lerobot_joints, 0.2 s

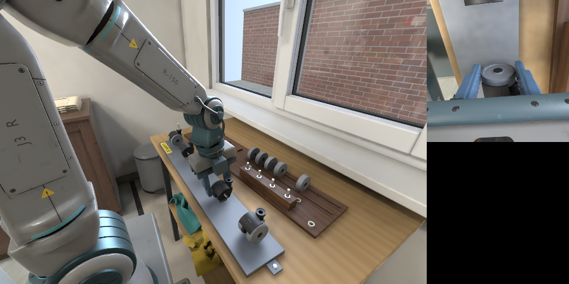R joints -8 -7 14 140 -2 39 -70, 344 111 45, 14 0 -99, 99 6 14, 49. Torso joints 286. Camera 161 -264 407, 37 80 -47, 90 -43 -3
{"j1.pos": -8.4, "j2.pos": -6.7, "j3.pos": 14.0, "j4.pos": 139.6, "j5.pos": -1.9, "j6.pos": 39.4, "j7.pos": -69.5, "grip.pos": 44, "t1.pos": 286.4}

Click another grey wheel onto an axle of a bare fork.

{"j1.pos": -7.8, "j2.pos": -7.2, "j3.pos": 12.7, "j4.pos": 140.0, "j5.pos": -1.5, "j6.pos": 39.4, "j7.pos": -71.6, "grip.pos": 33, "t1.pos": 286.4}
